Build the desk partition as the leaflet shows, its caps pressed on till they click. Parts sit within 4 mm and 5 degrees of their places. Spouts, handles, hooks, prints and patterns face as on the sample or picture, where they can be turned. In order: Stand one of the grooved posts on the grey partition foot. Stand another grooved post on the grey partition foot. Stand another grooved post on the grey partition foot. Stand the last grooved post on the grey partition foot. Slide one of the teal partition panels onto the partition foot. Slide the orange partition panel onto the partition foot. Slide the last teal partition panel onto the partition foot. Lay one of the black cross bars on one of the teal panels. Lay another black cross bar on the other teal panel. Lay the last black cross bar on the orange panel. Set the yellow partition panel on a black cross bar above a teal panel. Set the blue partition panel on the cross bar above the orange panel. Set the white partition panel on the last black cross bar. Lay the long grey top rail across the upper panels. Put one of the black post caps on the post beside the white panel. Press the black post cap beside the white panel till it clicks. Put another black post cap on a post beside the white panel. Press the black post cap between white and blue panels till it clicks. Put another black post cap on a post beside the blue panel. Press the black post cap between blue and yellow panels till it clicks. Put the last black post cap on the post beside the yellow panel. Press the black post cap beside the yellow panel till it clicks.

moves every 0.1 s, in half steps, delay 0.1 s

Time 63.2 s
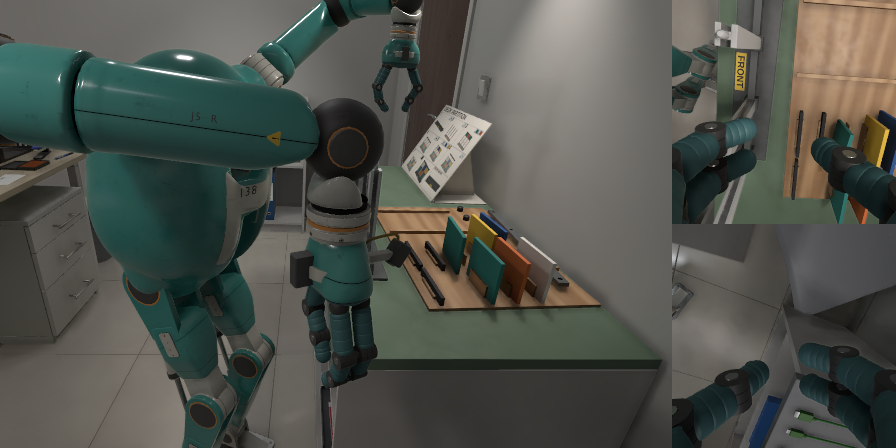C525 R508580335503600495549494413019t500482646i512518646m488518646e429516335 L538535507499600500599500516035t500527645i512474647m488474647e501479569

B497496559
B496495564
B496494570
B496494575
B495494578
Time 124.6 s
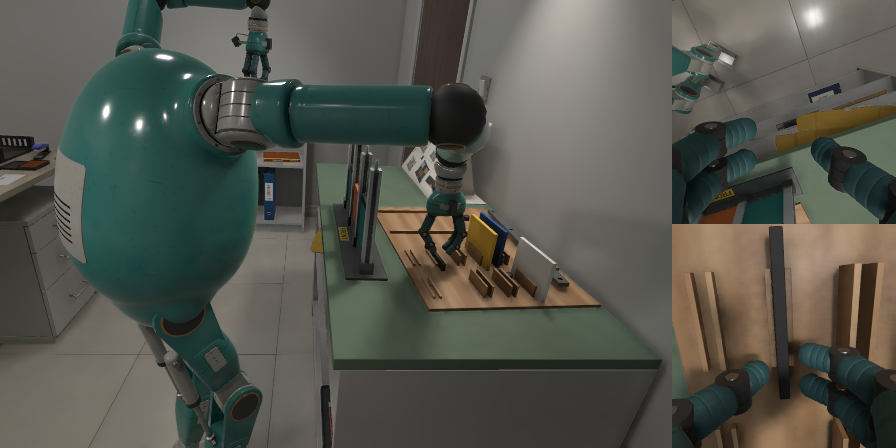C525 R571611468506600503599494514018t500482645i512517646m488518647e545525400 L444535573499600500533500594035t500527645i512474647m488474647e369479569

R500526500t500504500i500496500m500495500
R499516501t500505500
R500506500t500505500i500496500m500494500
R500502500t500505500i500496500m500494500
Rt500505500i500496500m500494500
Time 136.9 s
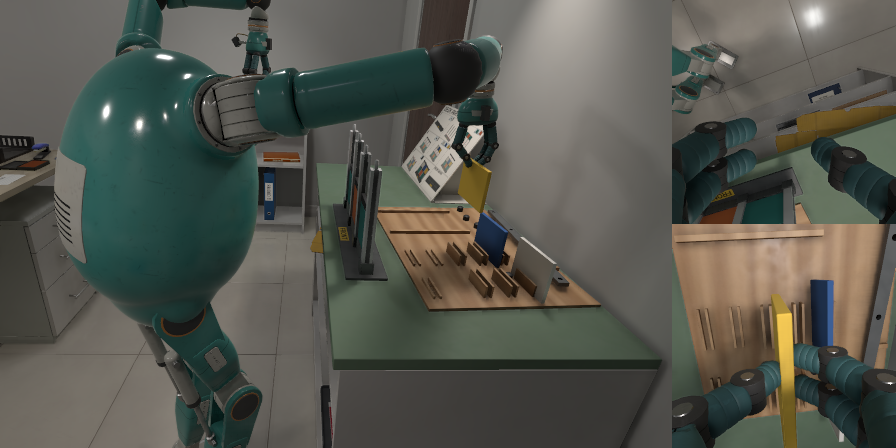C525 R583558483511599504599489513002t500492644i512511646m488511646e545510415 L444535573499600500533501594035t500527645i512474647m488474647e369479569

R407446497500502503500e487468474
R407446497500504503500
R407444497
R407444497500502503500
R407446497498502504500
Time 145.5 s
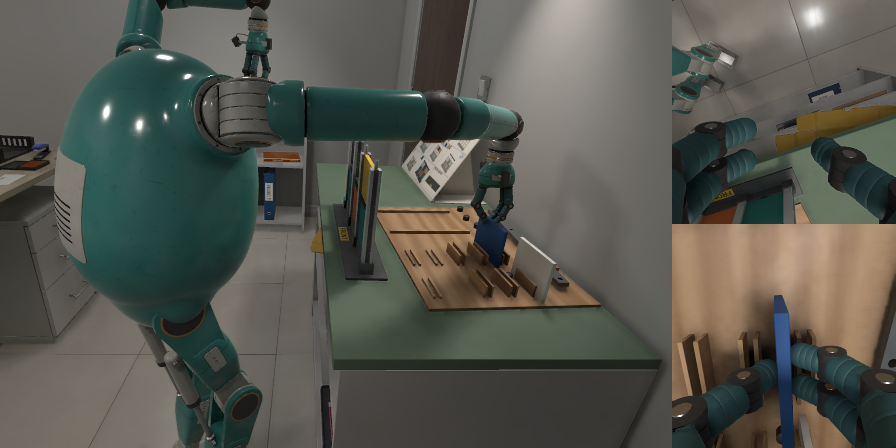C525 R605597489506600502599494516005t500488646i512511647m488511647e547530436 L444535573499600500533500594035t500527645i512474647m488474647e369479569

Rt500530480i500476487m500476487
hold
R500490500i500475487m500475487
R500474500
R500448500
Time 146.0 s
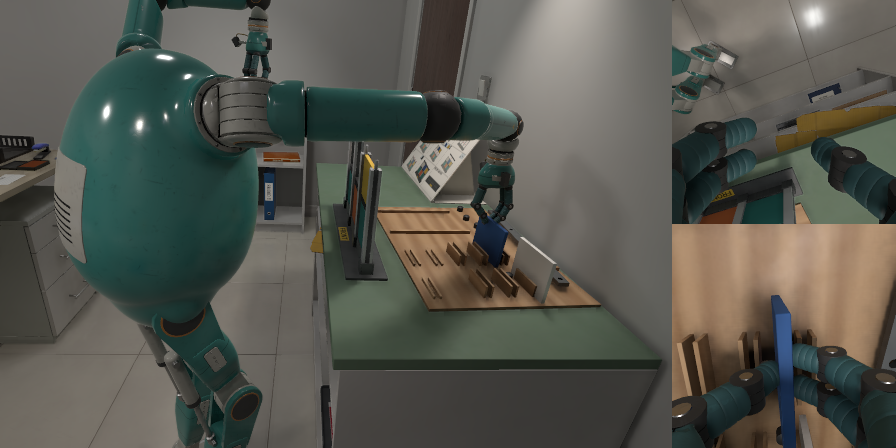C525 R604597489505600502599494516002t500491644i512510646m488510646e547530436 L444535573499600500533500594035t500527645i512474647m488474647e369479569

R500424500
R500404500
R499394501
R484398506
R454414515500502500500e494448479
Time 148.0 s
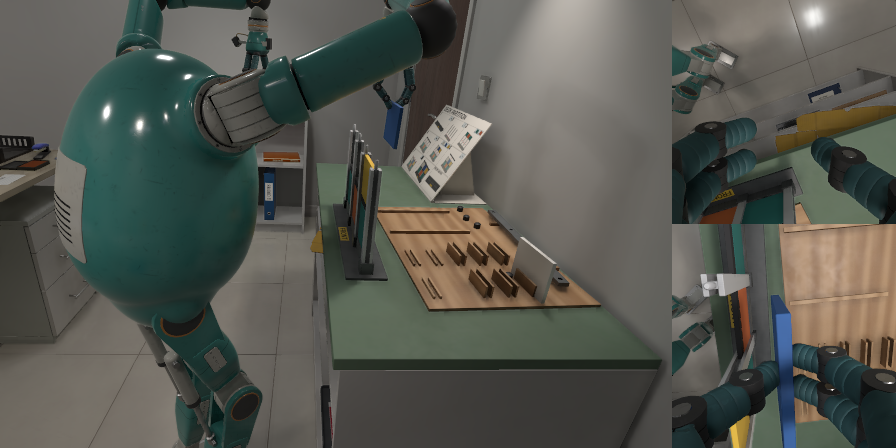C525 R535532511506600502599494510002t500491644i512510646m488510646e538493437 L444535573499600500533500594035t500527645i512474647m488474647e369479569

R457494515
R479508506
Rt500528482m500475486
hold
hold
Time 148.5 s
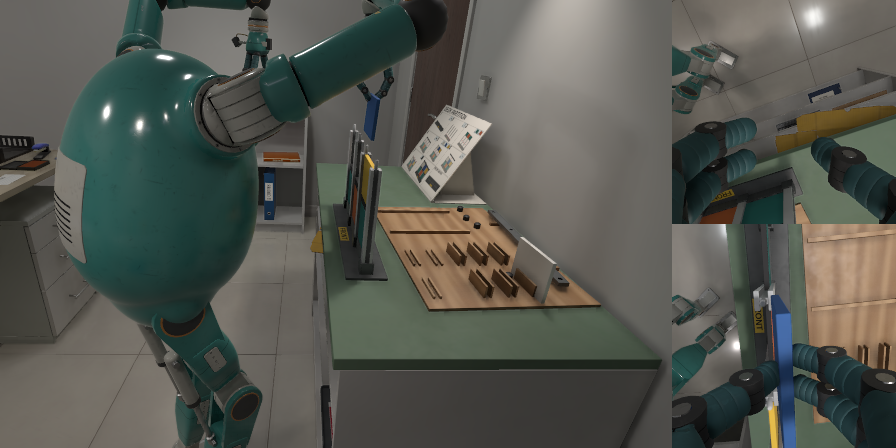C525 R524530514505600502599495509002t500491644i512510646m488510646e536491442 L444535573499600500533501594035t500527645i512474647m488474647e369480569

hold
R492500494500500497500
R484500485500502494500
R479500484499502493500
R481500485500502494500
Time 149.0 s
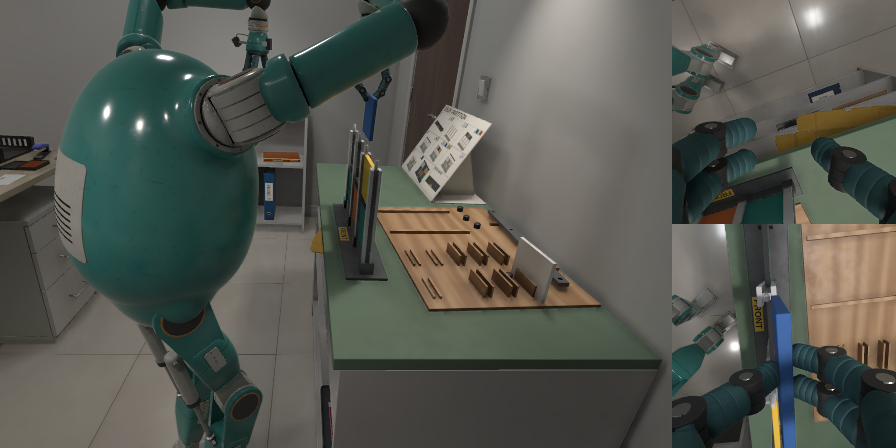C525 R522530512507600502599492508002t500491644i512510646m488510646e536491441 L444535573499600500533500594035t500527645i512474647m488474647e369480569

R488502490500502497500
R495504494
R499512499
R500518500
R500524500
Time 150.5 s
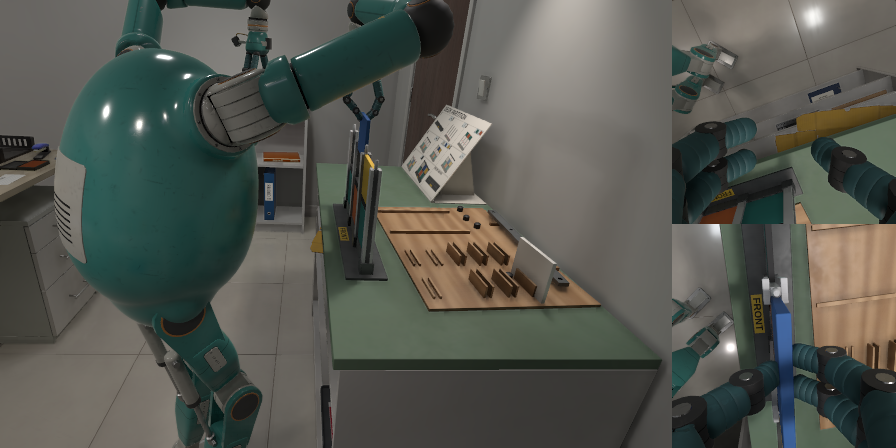C525 R520543510509600502599490507002t500491644i512510646m488510646e538494438 L444535573499600500533500594035t500527645i512474647m488474647e369479569

R500568500t500527483i500474486
R501564499
R500550500
R500536500
R499526499
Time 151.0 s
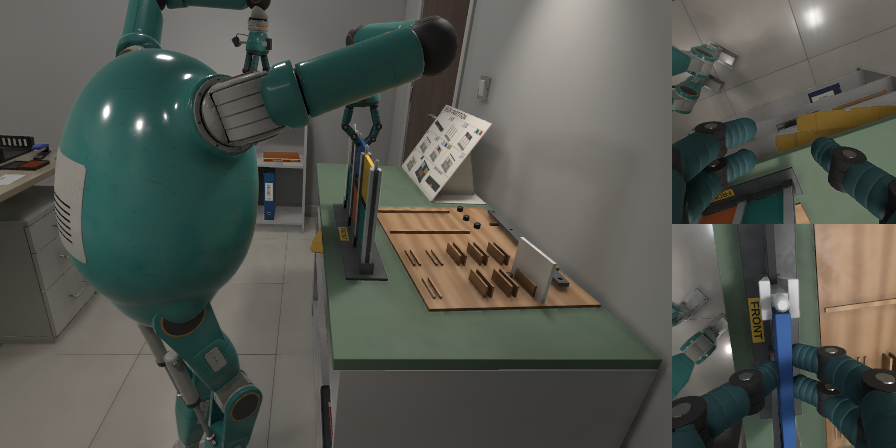C525 R520559510509600502599491507002t500491644i512510646m488510646e541501439 L444535573499600500533500594035t500527645i512474647m488474647e369479569

R499518499
R500510500
hold
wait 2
Rt500521488i500480490m500480490
R500504500t500508497i500493498m500493498
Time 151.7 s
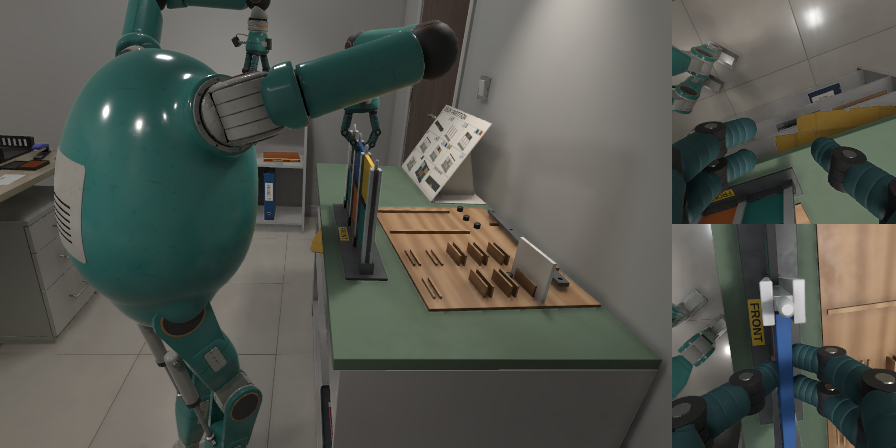C525 R520561510509600503599490507002t500490644i512510646m488510646e542503439 L444536573499600500533501594035t500527645i512474647m488474647e369479569

Rt500499500i500501500m500501500
R500502500t500498500i500502500m500502500
R501488499t500497500i500503500m500503500
R503466497t500497500i500504500m500504500e493478495
R516448491t500494500i500505500m500505500
R533448480
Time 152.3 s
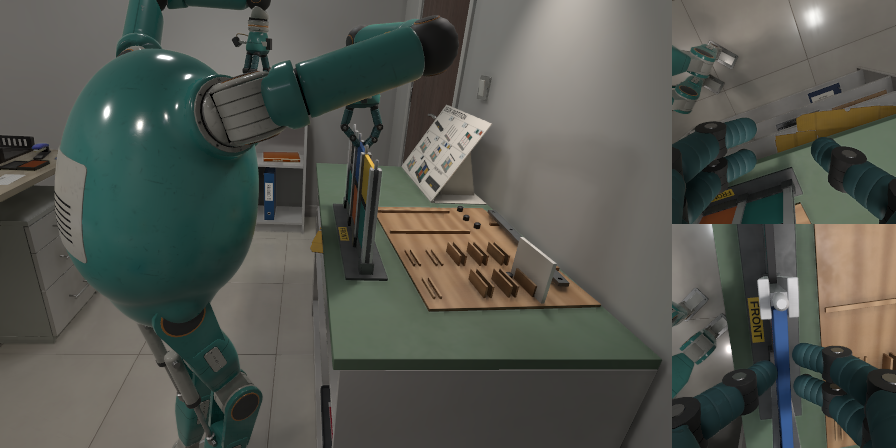C525 R521557510509600502599490507011t500486645i512514646m488514646e541501438 L444535573499600500533500594035t500527645i512474647m488474647e369479569

R558478465500498500500
R575514452
R586534445
R584534447500498500500t500500501
R583534448
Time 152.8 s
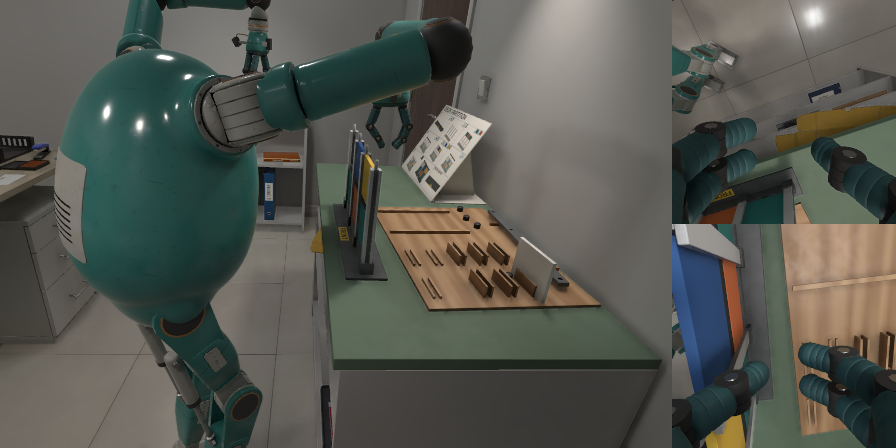C525 R539556499509600502599491508018t500482645i512517647m488517646e543502425 L444535573499600500533500594035t500527645i512474647m488474647e369480569

R584536447499498501500e501514445
R587536447
R584534449500498500500
R583536448
R583534448500498500500
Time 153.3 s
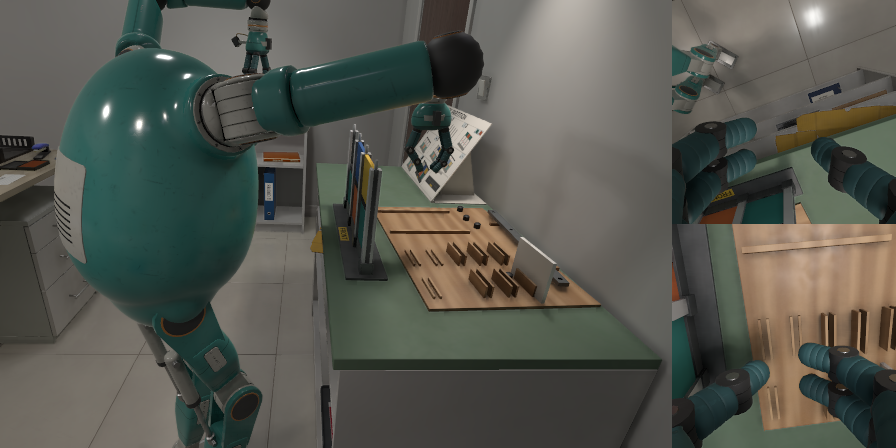C525 R562566485508600502599492510018t500482646i512518647m488517646e544508411 L444535573499600500533500594035t500527645i512474647m488474647e369479569

R583534448
R583534448501498501500
R585534448
R584534449500498500500
R584534447e503514500
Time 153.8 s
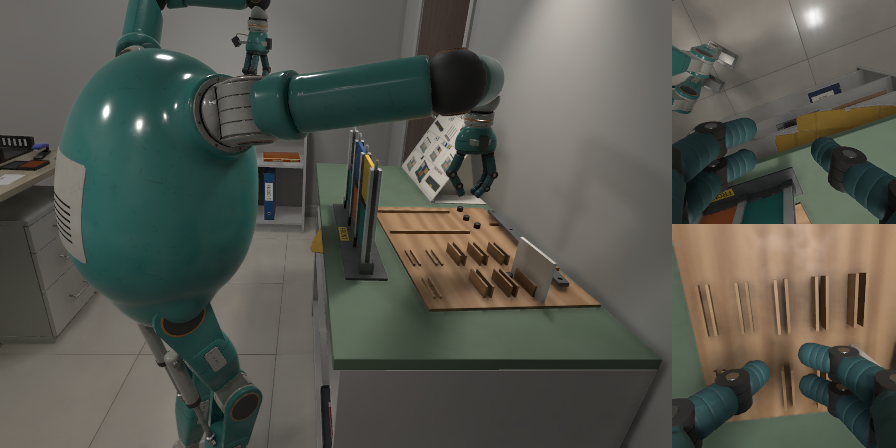C525 R585575471507600503599493511018t500482646i512518647m488517646e544513404 L444535573499600500533500594035t500527645i512474647m488474647e369479569

R584534447500498500500e505512509
R584534449
R583536451500498500500
R578534452
R568534456499498499500
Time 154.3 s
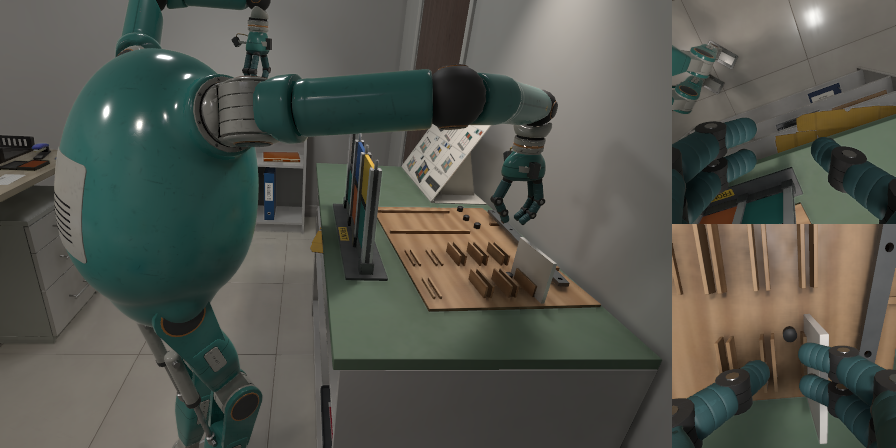C525 R607584457506600503599494513018t500482646i512518647m488517646e546519407 L444535573499600500533500594035t500527645i512474647m488474647e369479569

R545534472
R522530488
R507518496
hold
hold
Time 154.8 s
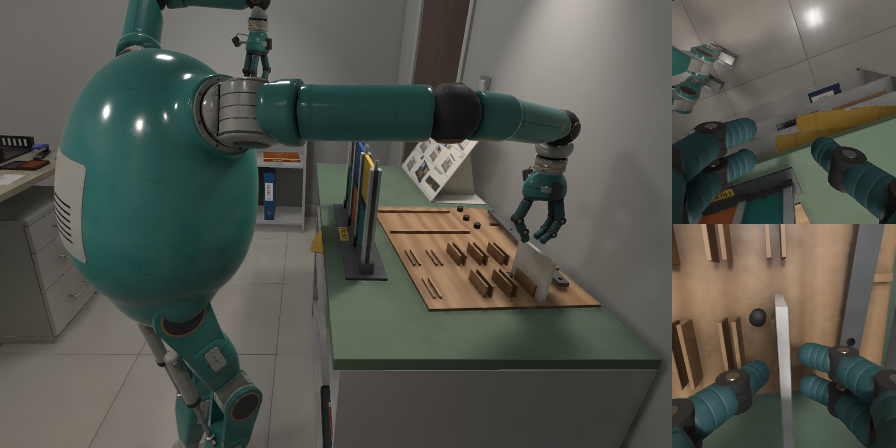C525 R616592452506600502599494514018t500482646i512518647m488517646e548525413 L444535573499600500533500594035t500527645i512474647m488474647e369479569

hold
R500512500
R500524500
R500528500
R500524500t500505500i500496500m500496500
R500516500t500506500i500495500
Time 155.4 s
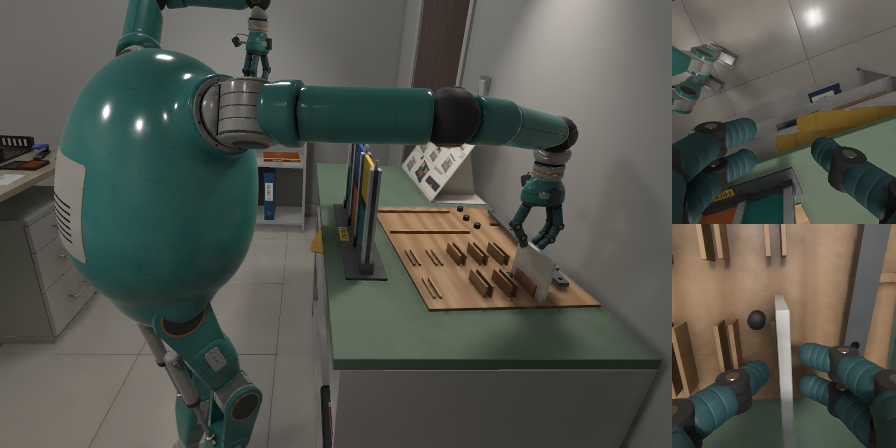C525 R616595452506600502599494514018t500482646i512518647m488517646e548527413 L444535573499600500533500594035t500527645i512474647m488474647e369479569

Rt500506500i500495500m500495500
R501502499t500506500i500495500m500495500
Rt500506500i500495500m500495500
Rt500501500i500498500m500495500
Rt500512494i500491496m500491496
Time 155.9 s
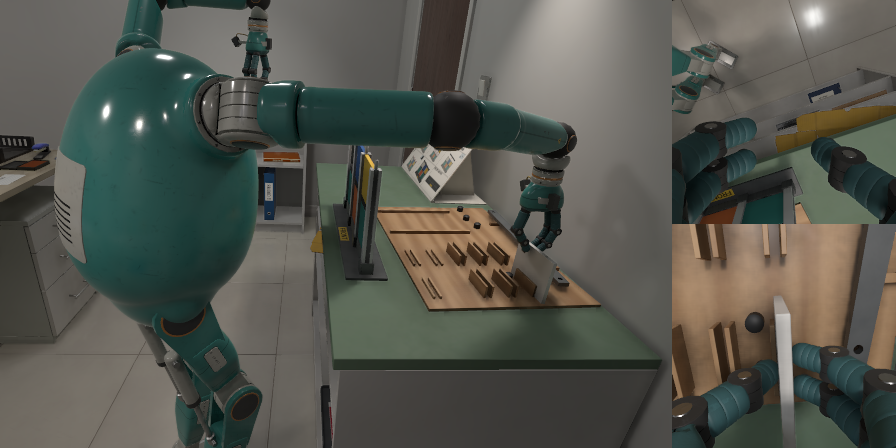C525 R616598452506600502599493514006t500489646i512512647m488512647e548528413 L444535573499600500533500594035t500527645i512474647m488474647e369479569

Rt500524486i500482491m500483491
Rt500532478i500475486m500476486
R500496500t500531479i500476487
R500480500i500476487
R499458501t500530480
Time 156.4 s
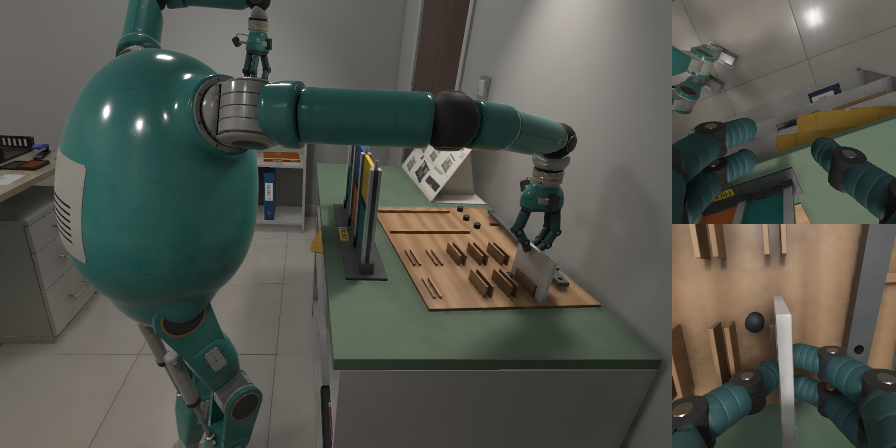C525 R616598452506600502599493514002t500491645i512511646m488510646e548528413 L444535573499600500533500594035t500527645i512474647m488474647e369479569

R493434507
R484416518
R463424540500502500500e493454493
R443442562e493458493
R431452572e494466497
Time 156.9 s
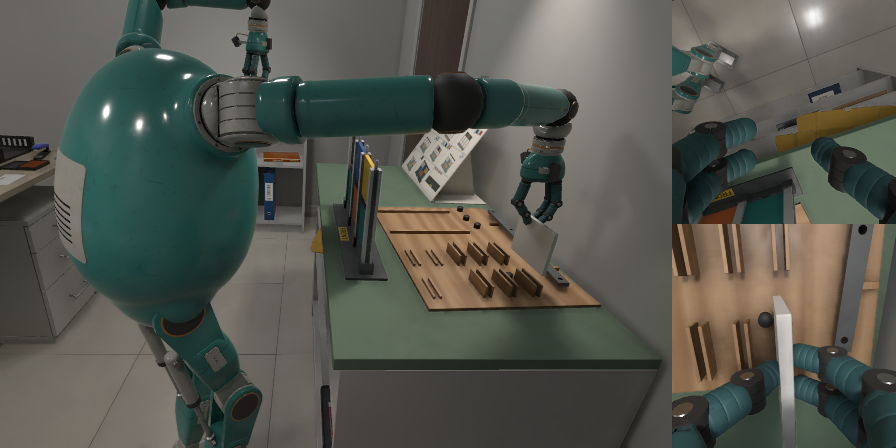C525 R612581456507600502599493513002t500491645i512511646m488511646e547520411 L444535573499600500533500594035t500527645i512474647m488474647e369479569

R429460574e497476506
R429456574501502501500e497476511
R429458574e499476523
R429456574
R431458575
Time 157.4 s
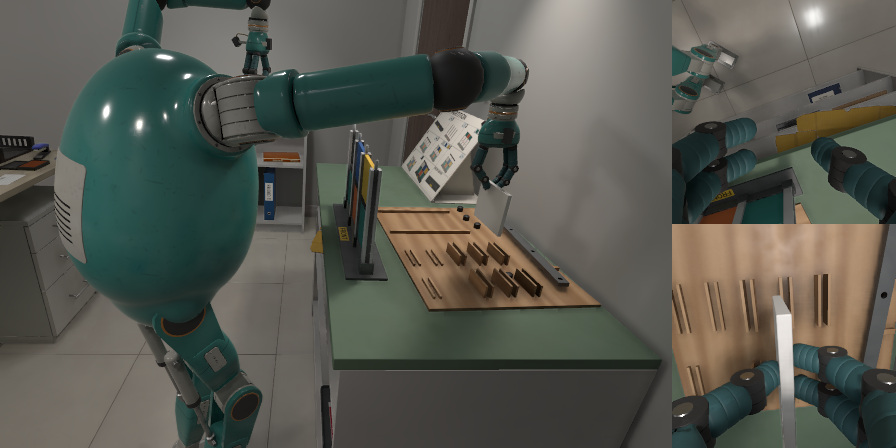C525 R593568475507600502599493512002t500491645i512511646m488511646e545512413 L444535573499600500533500594035t500527645i512474647m488474647e369479569

R431456575500502500500
R429458574
R429458574
R429456574500502503500
R429456574e489474559
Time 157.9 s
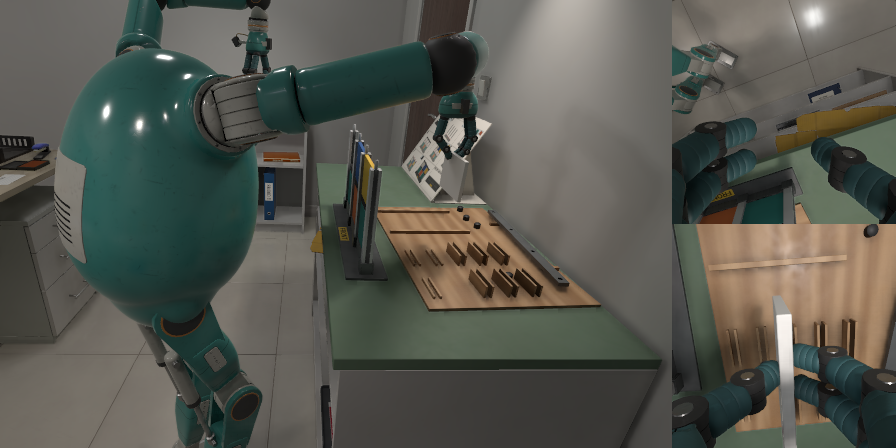C525 R573557495507600502599493511002t500491645i512511646m488511646e545507424 L444535573499600500533500594035t500527645i512474647m488474647e369479569

R431458575e484472562
R431458575e481474564
R431454575501502499500
R429460574500502500500
R429456574
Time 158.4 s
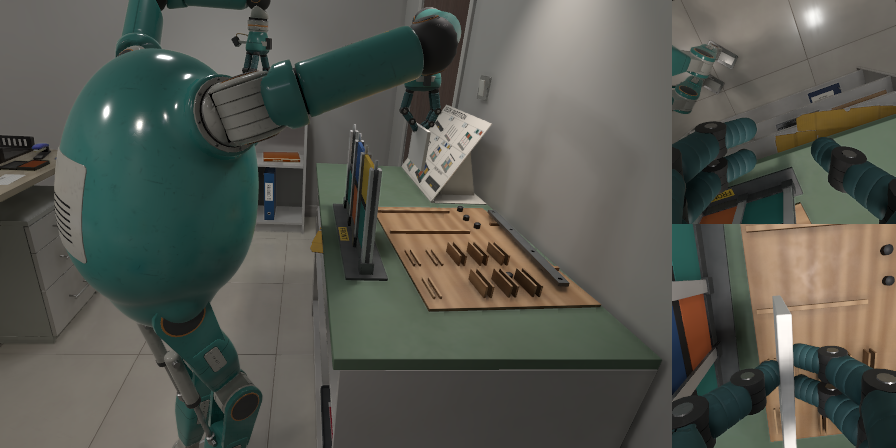C525 R554545515506600502599494510002t500491645i512511646m488511646e540501441 L444535573499600500533500594035t500527645i512474647m488474647e369479569

R429456574
R429456574500502500500t500529481i500475487m500475487
R429458574e445474576
R431458575
R435462568503502500500
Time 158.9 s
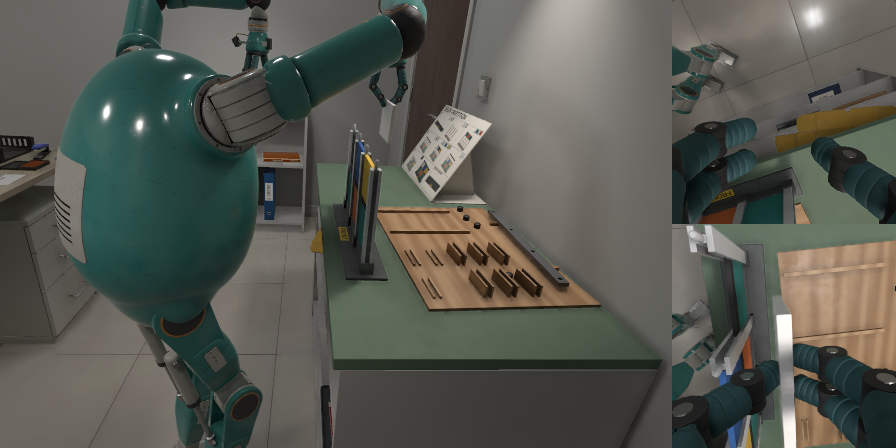C525 R535534535506600502599494509002t500491645i512511646m488510646e529495461 L444535573499600500533500594035t500527645i512474647m488474647e369479569

R444470557
R465488538
R479506522
R493508510
hold
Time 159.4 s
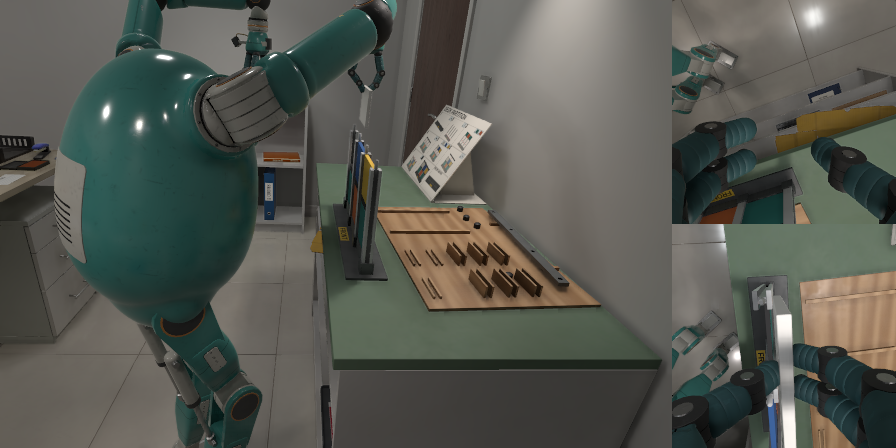C525 R522529548506600503600494507002t500491645i512511646m488510646e517493475 L444535573499600500533500594035t500527645i512474647m488474647e369479569

hold
R500500500
R499502499
R493504493499500499500
R485504484497500497500
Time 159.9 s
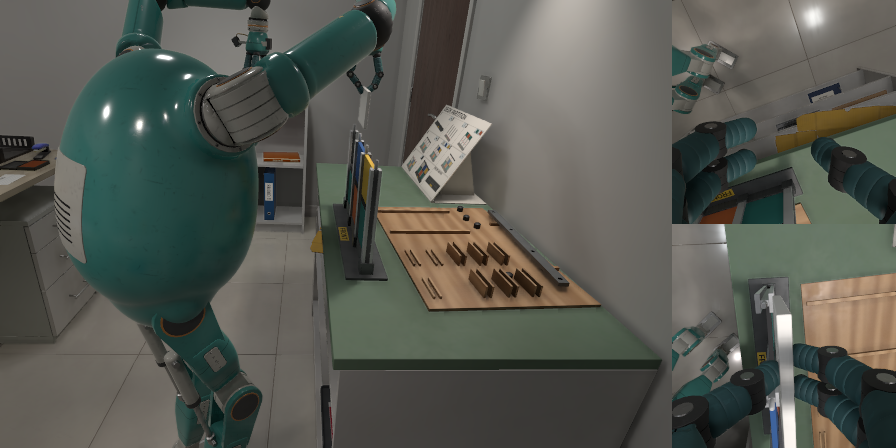C525 R521529548506600503600494508002t500491645i512511646m488510646e517493475 L444535573499600500533500594035t500527645i512474647m488474647e369479569

R482504481499500496500
R484504482499500496500
R489504488
R493504495
R499510499
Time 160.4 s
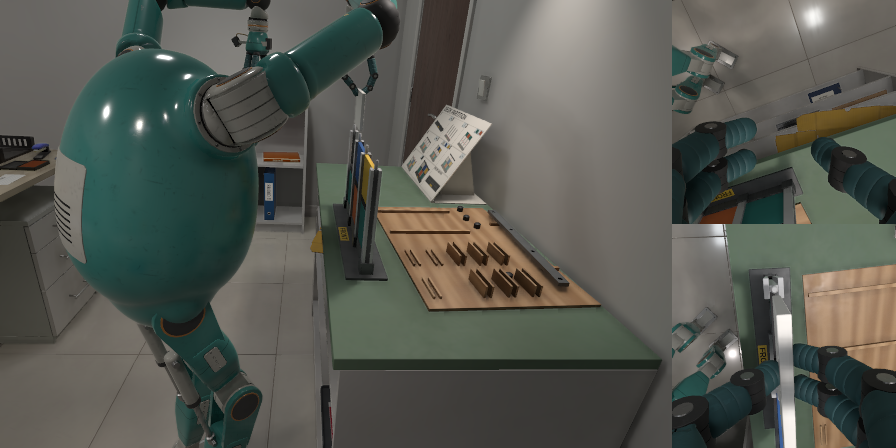C525 R518530544509600502599491508002t500491645i512511646m488510646e520492471 L444535573499600500533500594035t500527645i512474647m488474647e369479569

R500518500e504502496
R500524500
R499524499
R500526500
R500522500
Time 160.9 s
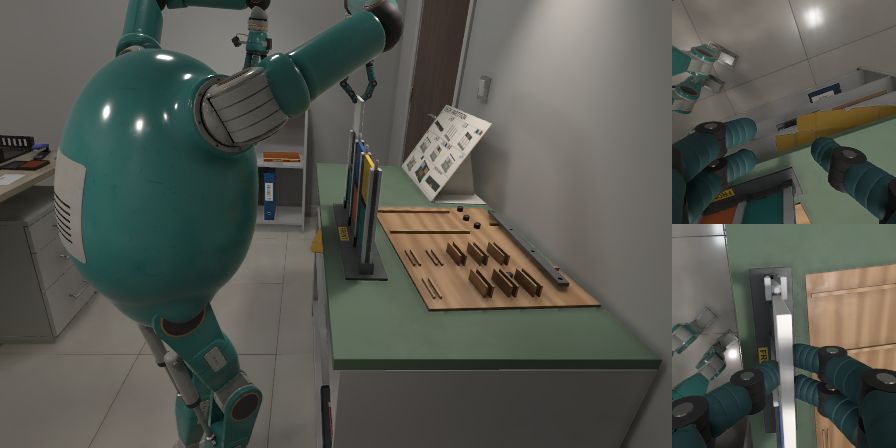C525 R517536544509600502599491508002t500491645i512511646m488510646e521493470 L444535573499600500533500594035t500527645i512474647m488474647e369479569

R500514500
hold
hold
hold
R500516500
R500534500
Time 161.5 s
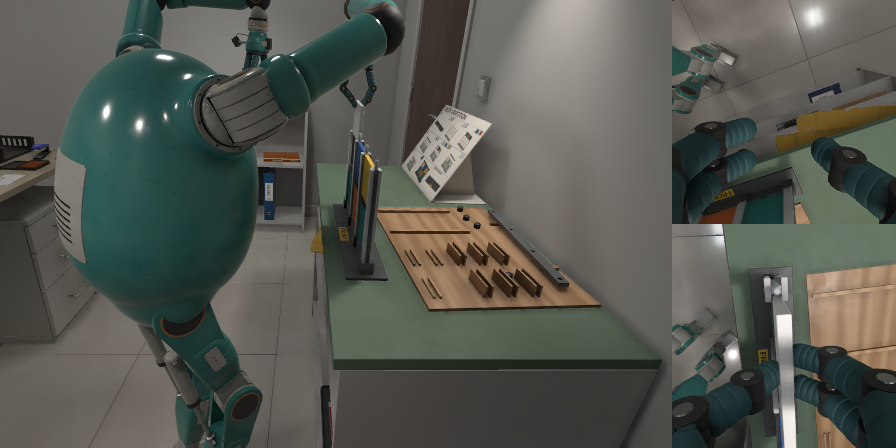C525 R518538544509600502599491508002t500491645i512511646m488510646e523495470 L444535573499600500533500594035t500527645i512474647m488474647e369479569

R501552499
R500560500
R500566500
R500562500e511522498
R500550500
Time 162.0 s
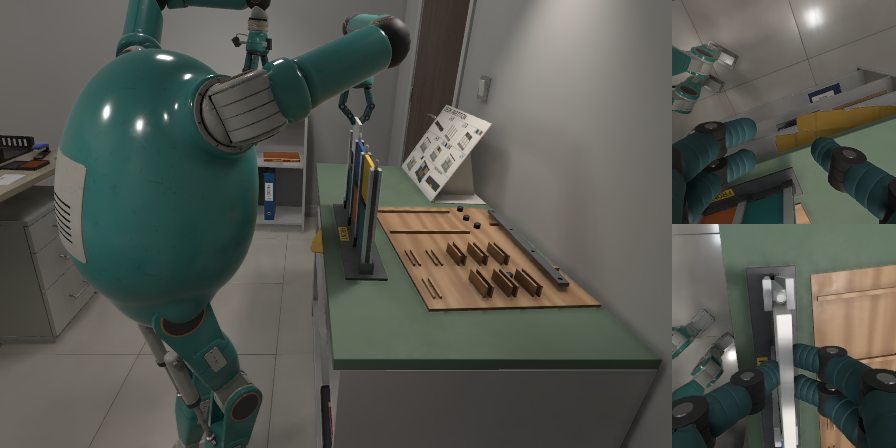C525 R518552544509600502599491508002t500491645i512511646m488510646e526501470 L444535573499600500533500594035t500527645i512474647m488474647e369479569

R499536499
R499528499
R501518499
R500510500
Rt500529482m500475486
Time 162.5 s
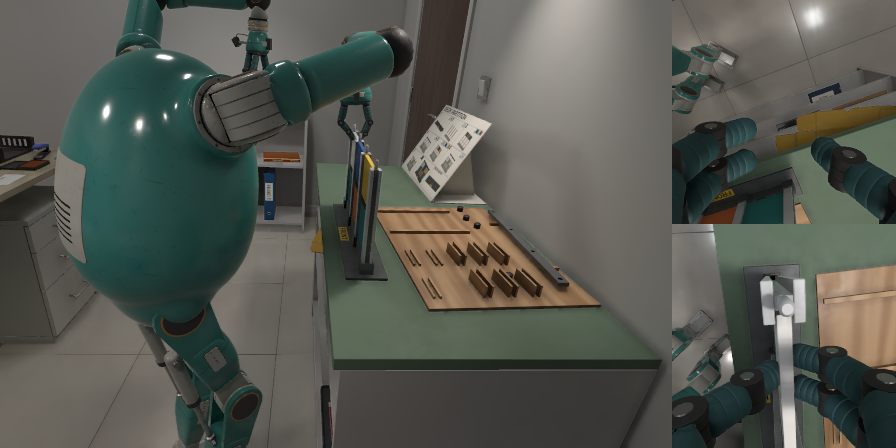C525 R518561544509600502599491508002t500491645i512511646m488510646e528505469 L444535573499600500533500594035t500527645i512474647m488474647e369479569

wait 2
Rt500515492i500487494m500487494
R500502500t500500499i500499500m500500501
Rt500499500i500501500m500501500
R500500500t500498500i500503500m500503500
R500484500t500497500i500504500m500503500
